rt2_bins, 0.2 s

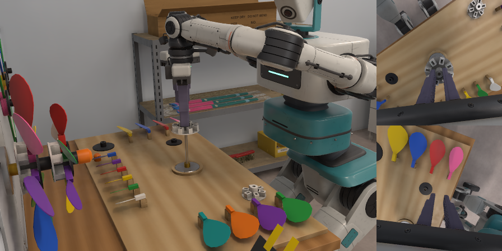R 360 -253 155, 0 4 -100, -99 -16 -1, 22. L 460 1 165, 0 1 -100, 42 91 1, 18. Base. Camera 884 1029 533, -37 -87 -33, -91 40 -4

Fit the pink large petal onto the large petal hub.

0 117 98 91 131 129 105 211 126 124 128 128 128 126 232 128 128 128
